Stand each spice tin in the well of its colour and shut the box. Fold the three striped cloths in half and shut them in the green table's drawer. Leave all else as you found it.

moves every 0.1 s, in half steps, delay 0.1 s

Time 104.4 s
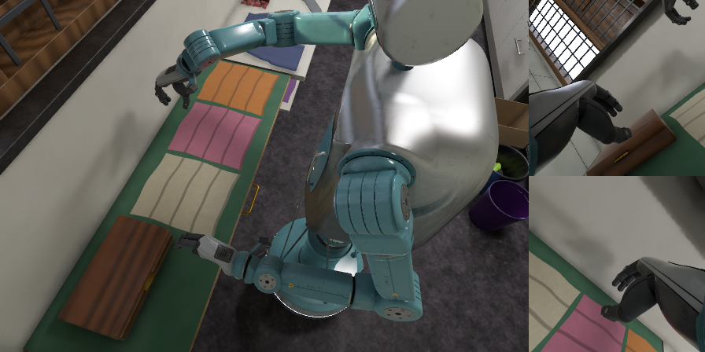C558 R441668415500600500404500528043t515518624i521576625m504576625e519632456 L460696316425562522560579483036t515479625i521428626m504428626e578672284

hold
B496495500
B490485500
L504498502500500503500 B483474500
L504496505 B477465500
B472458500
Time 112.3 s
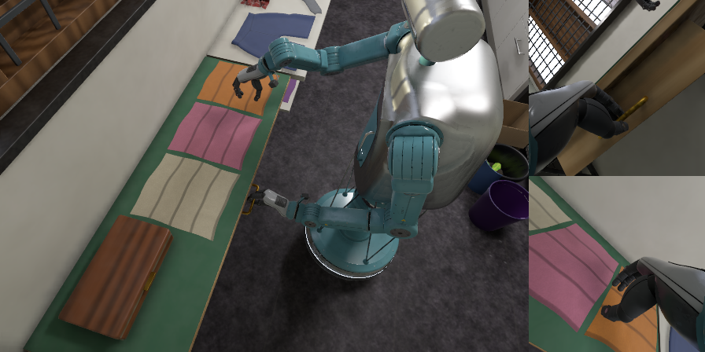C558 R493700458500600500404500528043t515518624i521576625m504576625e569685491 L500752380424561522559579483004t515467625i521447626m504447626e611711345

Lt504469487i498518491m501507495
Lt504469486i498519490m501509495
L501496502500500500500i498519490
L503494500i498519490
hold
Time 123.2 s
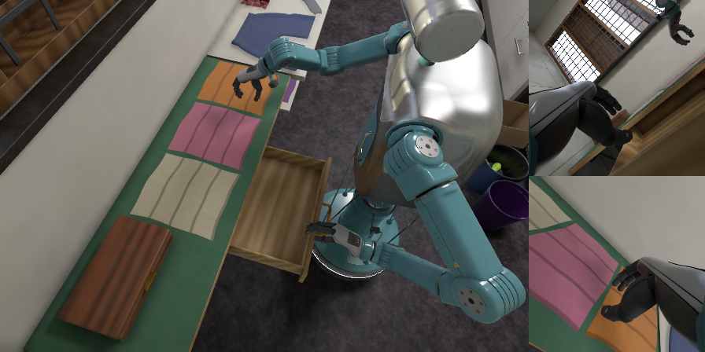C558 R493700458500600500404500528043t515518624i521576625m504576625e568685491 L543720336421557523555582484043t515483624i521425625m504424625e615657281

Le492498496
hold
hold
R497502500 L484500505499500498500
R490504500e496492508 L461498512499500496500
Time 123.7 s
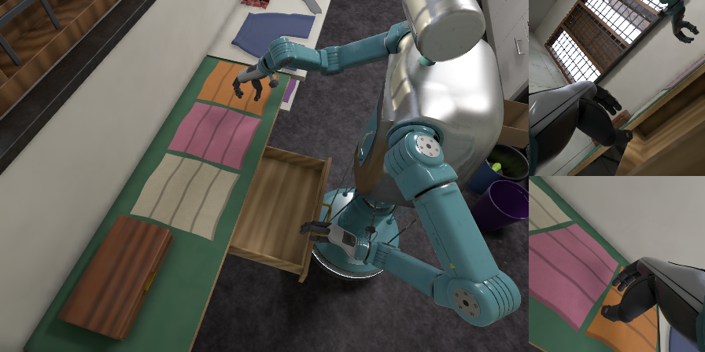C558 R493700458500600500404500528043t515518624i521576625m504576625e569685491 L542719336421558522555582484043t515482624i521425625m504424625e614657280

R486506501e493486510 L440496517498500494500
R484508502e493486508 L426494521498500494500
R481508502e493490500 L418494524498500491500
R480510500 L417494526498500491500
R480510500 L417494526498502491500
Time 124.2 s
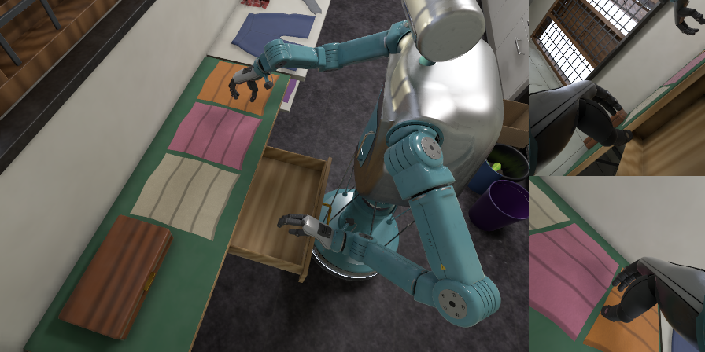C558 R488703458501600500404501528043t515518624i521576625m504576625e566682491 L522718342425563521561578483043t515482624i521425625m504424625e607665281

R480508500 L418494524498500491500e459540506
R480508500 L419492529497500490500e448540507
R480508500 L422490536497500490500e435536507
R481508502 L429488549495500484500
R483508500 L435486557493500478500
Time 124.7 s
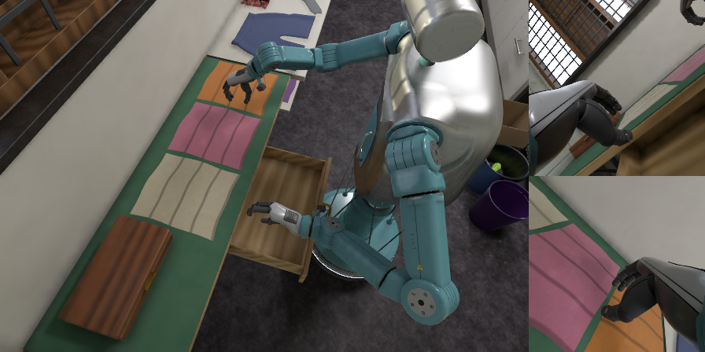C558 R483705459501600500404501528043t515518624i521576625m504576625e564681489 L501716351432571519568570481043t515482624i521425625m504424625e591675283

R483510500 L440486563493502475500
R480508500501500502500 L444488562493500475500
R483506500 L454488552493500478500
R488504501 L465490544495502484500e426498521
R491504502 L475492537498502487500e417466510
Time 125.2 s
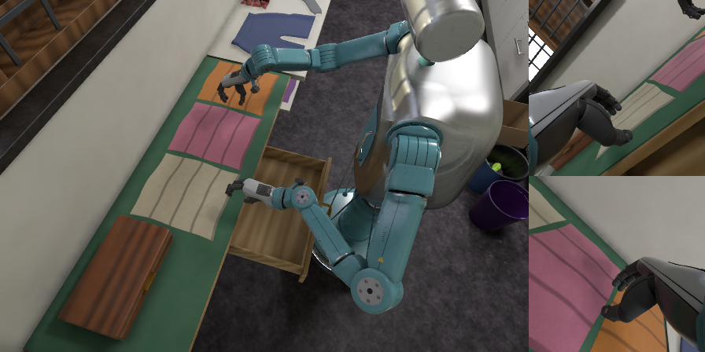C558 R479707459500600500404500528043t515518624i521576625m504576625e563680487 L488714366448584515581554476043t515482624i521425625m504424625e566678288

R492504499 L483494518e426444501
R494504499 L491496502499500498500e459458496
hold
hold
hold
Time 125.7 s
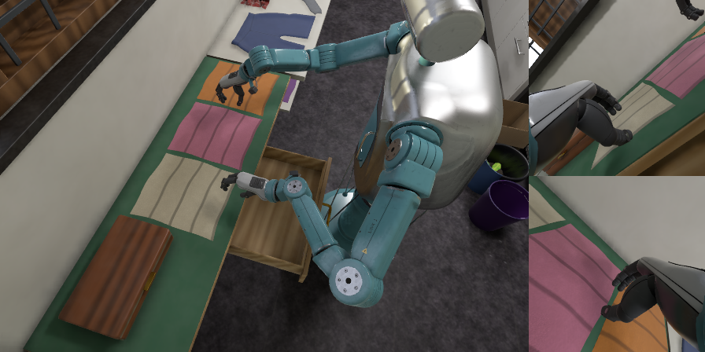C558 R477708459500600500404500528043t515518624i521576625m504576625e562680487 L486713368451586514582551476043t515482624i521425625m504424625e556670288

L498500501
L496496505503502500500
L490484517509504506500
L484470532517508512500
L481458547523514517500e490508510
L480446560530520520500e487508512
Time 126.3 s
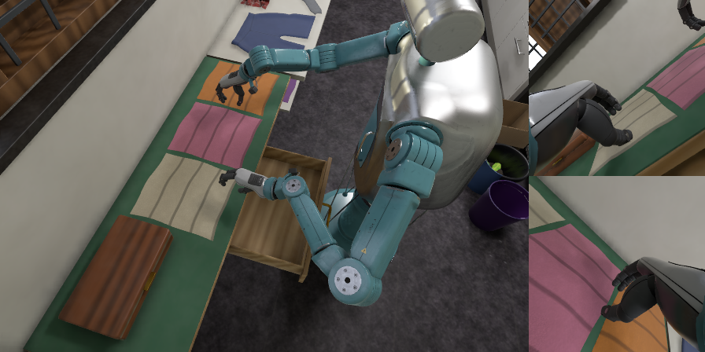C558 R477708459500600500404500528043t515518624i521576625m504576625e562680487 L484710372448582521579556477043t515482624i521425625m504424625e556671289

L486436571534526522500e486512515
L493428580537534522500e484516519
L504428588534542522500e481516522
L518434590529550518500e478518524
L530446590520554513500e476518528
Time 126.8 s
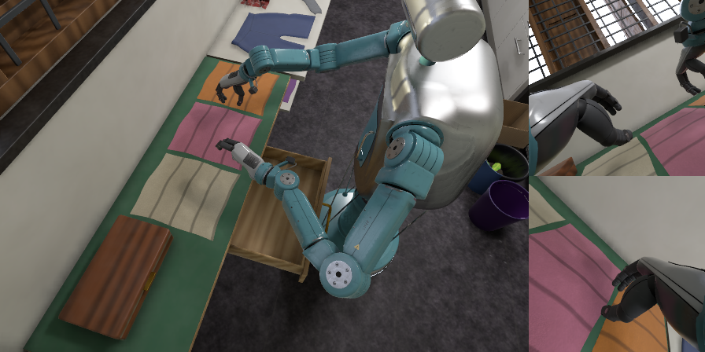C558 R477708459500600500404500528043t515518624i521576625m504576625e562679487 L482690396447557562557579477043t515482624i521425625m504424625e550675295

L537464585510558507500e473518533
L541486577497558500500e472516536
L538514567482552493500e469516539
L527534552470542487500e469512541
L511552537458530481500e467508543
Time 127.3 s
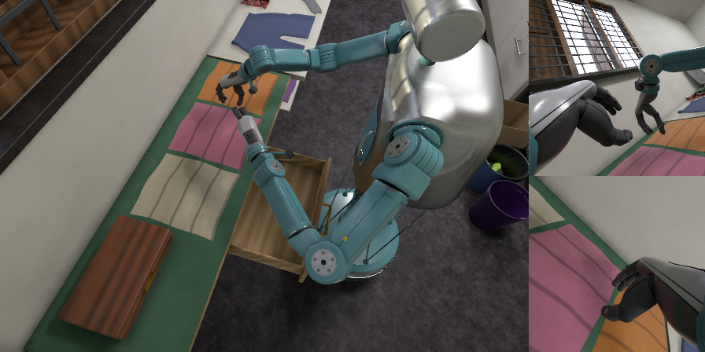C558 R477708459500600500404500528043t515518624i521576625m504576625e562680487 L492685416479556580541580455043t515482624i521425625m504424625e544679303

L489562518452514479500e467504543
L467566500445498477500e466500541
L451562485443482478500e467496543
L435552471446468478500e469494541
L429540459451458482500e470492540
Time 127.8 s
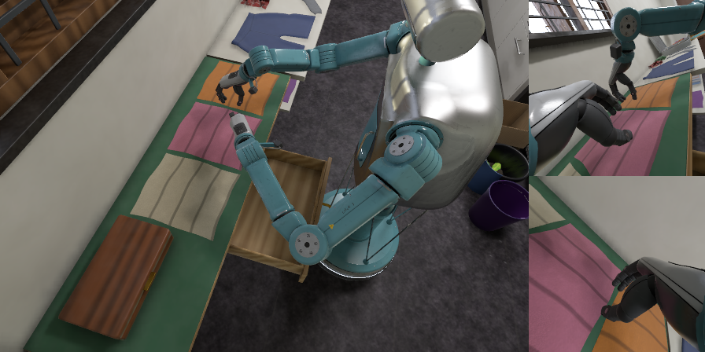C558 R477708459500600500404500528043t515518624i521576625m504576625e562679487 L486703417500589545552538424043t515482624i521425625m504424625e533679317

L425526454456450488500e473492538
L428510452462446493500e477490535
L435500451470444497500
L445492454477448500500
L455488461484456502500
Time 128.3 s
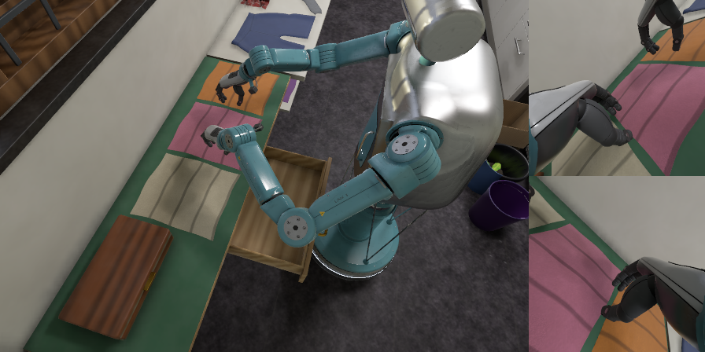C558 R477707459500600500404500528043t515518624i521576625m504576625e562679487 L469708405497599514583510445043t515482624i521425625m504424625e528677324

L466488468487464502500
L477490477492474503500
L486494485495484504500
L494496495
hold
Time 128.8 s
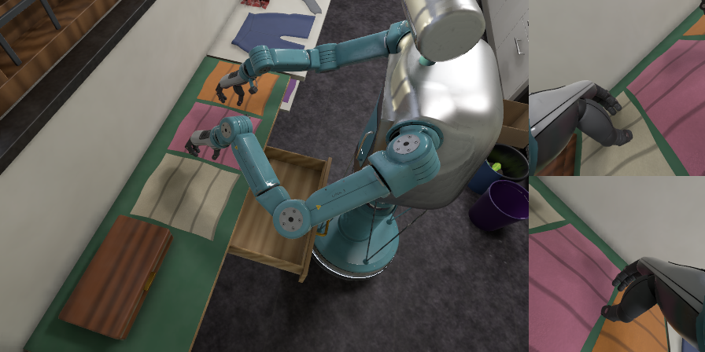C558 R477708459500600500404500528043t515518624i521576625m504576625e562679487 L460706396493600502596507472043t515482624i521425625m504424625e525675328

hold
hold
R497502500 L500504507499500498500
R493506500 L498508517
R484514502 L494514532499500496500
R478522501498498501500 L490520543498500494500
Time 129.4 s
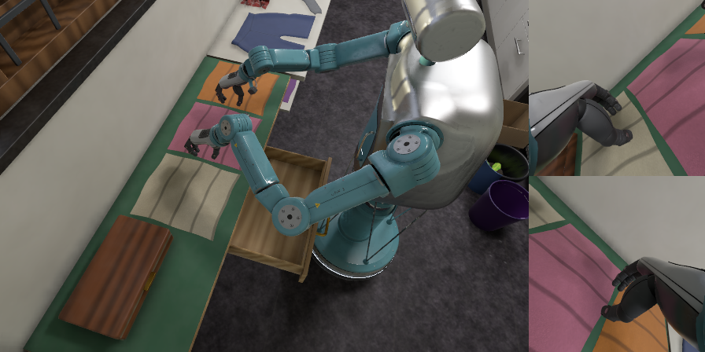C558 R476709459500600500404500528043t515518624i521576625m504576625e562679486 L460707399494600501596506472043t515482624i521425625m504424625e524676332

R478526501 L490522550498500494500
R483528500 L490524550499500496500
R487530500 L491532544499500496500
R490532500 L492538536499500496500
R493528500 L495538524
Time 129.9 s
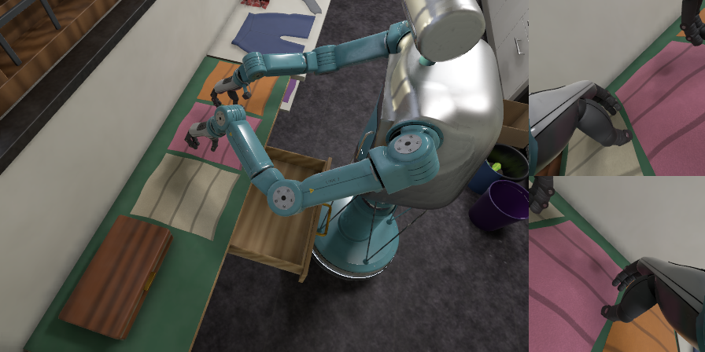C558 R472715459500600500404500528043t515518624i521576625m504576625e561679483 L458713410499600500596501472043t515482624i521425625m504424625e523676344

R497522500 L497532512
R500514500 L498524504
R500508500 L500514503
L500508500
hold
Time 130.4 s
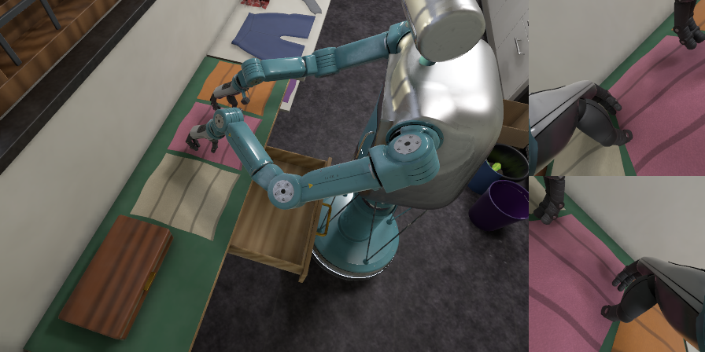C558 R471720459500600500404500528043t515518624i521576625m504576625e562680482 L457720414500600500596500472043t515482624i521425625m504424625e524678348

R500500500
hold
R500502500
R500508500 L500506500
R500514500 L500514500
R500518500 L501520502
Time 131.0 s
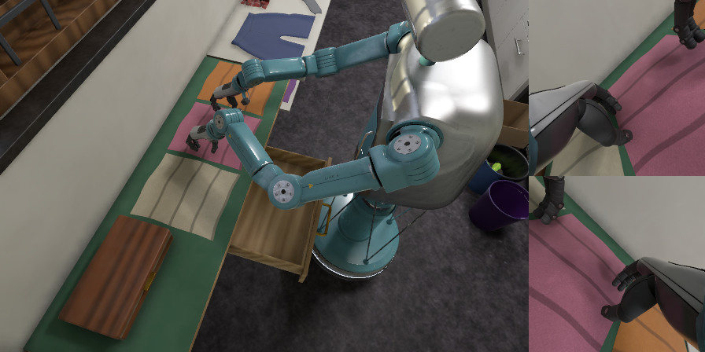C558 R471722459500600500404500528043t515518624i521576625m504576625e562681482 L457722414500600500596500472043t515482624i521425625m504424625e524679348

R500518500 L501518502
R500514500 L500512500
R500510500 L499508498
R500506500 L500506500
R500506500 L500508500
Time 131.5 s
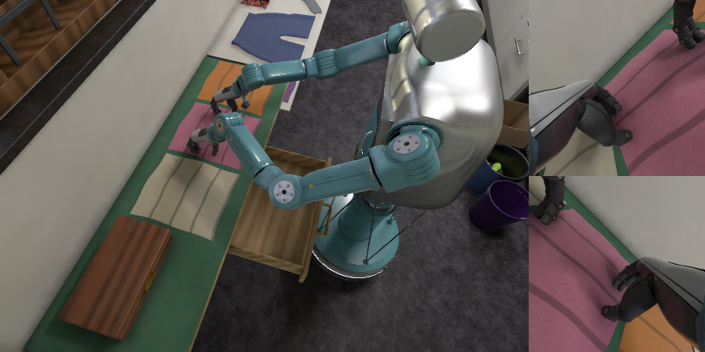C558 R471725459499600500404500528043t515518624i521576625m504576625e562682481 L457725414500600500596500472043t515482624i521425625m504424625e525680349

R500508500 Li501499500
L502508499m500499500
hold
Li501498500
R500510500t500499501
Rm500501500
Li500499500
Lm499499501
R501510502t501503500i500497500m500497500 Lt500498500i500502500m499502500
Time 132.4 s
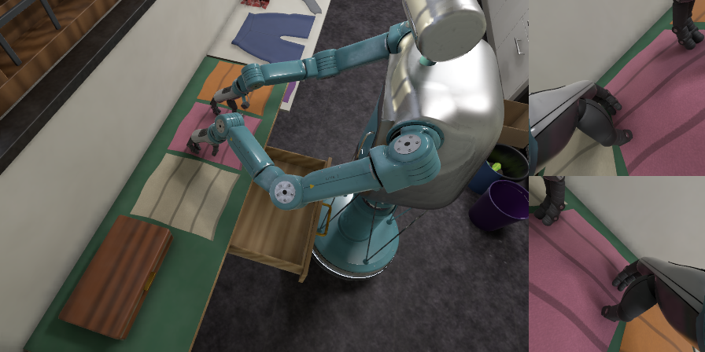C558 R471725459500600500404500527044t514518625i521576625m504577625e562682481 L457725414500600500596500472043t515482624i521424625m504424625e525680349

Rt501505500i500495500m500495500 Lt500496500i500504500m500504500
R501508502t501505500i500495500 Lm500505500
Rt501505500i500495500m500495500 Lt500495500i500504500
Rt501506500i500495500m500495500 Li500504500m500505500
Ri500495500m500495500 Li500504500m500505500
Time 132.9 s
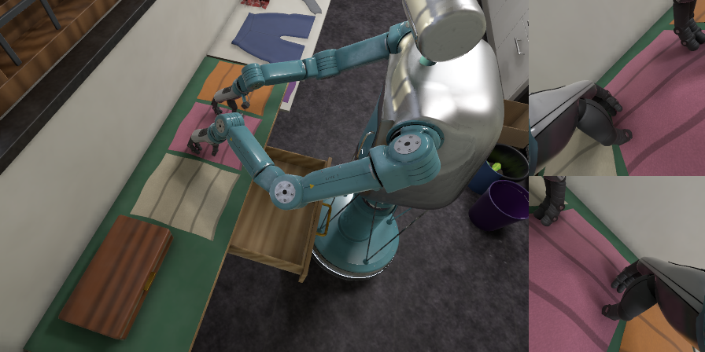C558 R471725459500600499404500527036t514519625i521570625m504570625e562682481 L457725414500600500596500472039t515481624i521428625m504427625e525680349

Rt501502499i500495500m500495500 Lt500495500i500504500m500505500
Ri500495500m500495500 Lt500495500i500504500m500501500
Ri500494500m500495500 L502510499i500504500
Ri500494500m500495500 Lt501494500i500504500
Ri500493499m500495500 Li500504500
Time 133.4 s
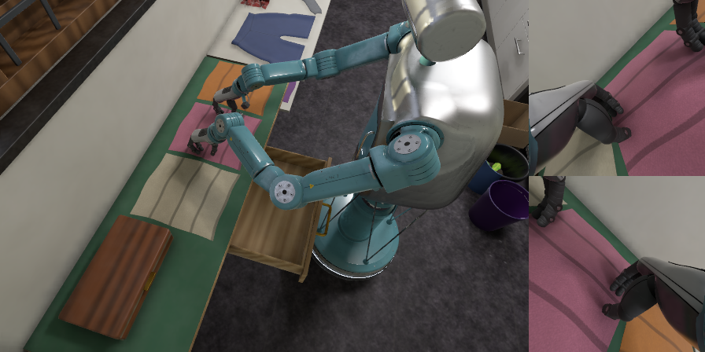C558 R471725459499600500404499527026t515521624i521563626m504562625e562682481 L457725414500600500596500472031t515478625i521435625m504428625e525680349

Ri500498499m500495500 Lt501498500i500504500
Ri500498499m500495500 L499508498i500505500
Rm500495500 Li500505500
R501508502m500495500 Li500505500
Rm500495500 Li500505500
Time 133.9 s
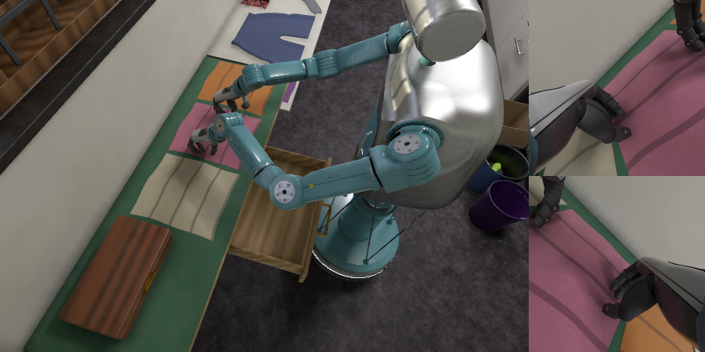C558 R471725459499600500404499527022t515522624i521561626m504555626e562682481 L457725414500600500596500472027t515478625i521442625m504428625e525680349

R503510500t500506500i500496499m500498499 Li500505500
Rt501516497i499490497m500495497 Li500506500
Rt502525493i499485494m501492495 Li500507499
Rt500499500i500499501m500501500 Lt500496499i499504499
Ri501504503m500504502 Lt501487497i499510496m500504499
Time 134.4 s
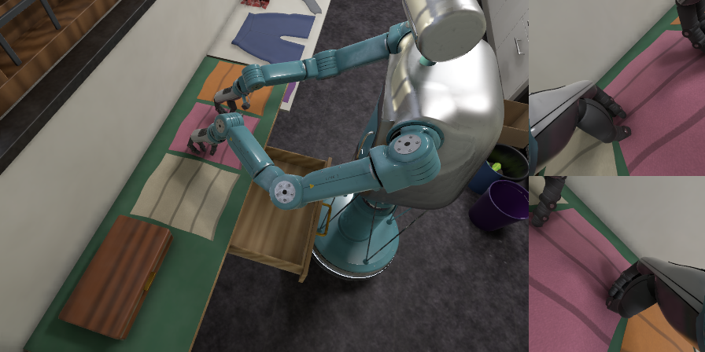C558 R471726459500600500404500527000t516537621i520550622m505549623e562682481 L456725414499600500596501472023t515475625i522446627m504429625e525680349

Ri501504503 Lt500496500i499504499m500502500
Ri500500502 Lt499497500i500502499m500505500
R500508503i500499501 Lt499499501i500499500
Ri500498501 L502508499t500497500m500505500
R501510502t500498501i500497500 Lt500496500m501500500
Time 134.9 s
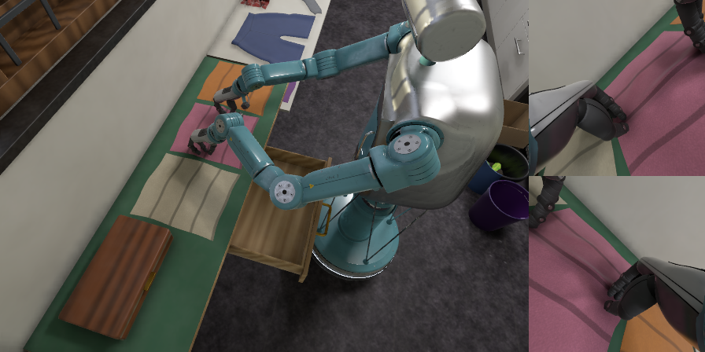C558 R471725459499600500404499527009t515527623i521549625m504553625e562682481 L456725414499600500596501472012t515468624i521449625m504432625e525680349

Rt500502501i500499500 L502510499t500496500m500499500
Rt501513498i500495497m500497499 Lt500496500
Rt502522494i499489494m500493497 L502510499t500496500
Rt503527491i498487493m500491496 Lt500496500
R498508504m500493497 Lt500495500
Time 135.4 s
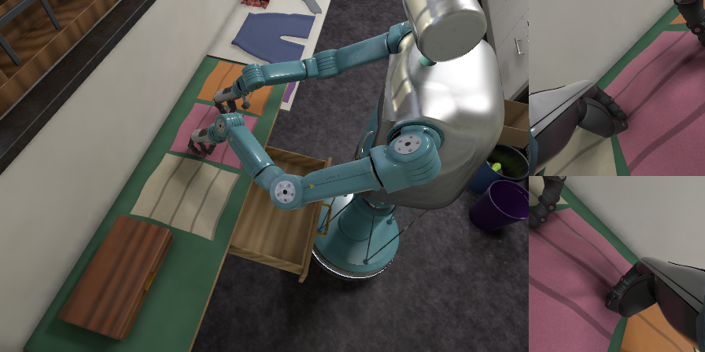C558 R471725459500600499404500527000t515533623i521541622m504548623e562682481 L457725414500600500596501472010t515464625i521449625m504430625e525680349

Rt503523492m500495499 Lt500495500
Rt504522492i497488494 Lt500495498i500502499m500502499
Rm501496499 L499510498t502485494i499509496m500506498
Rt504522491m501496499 Lt503476490i498515494m500509498
R498508504i497487493m501495498 Lt503474489i498515494m501508498
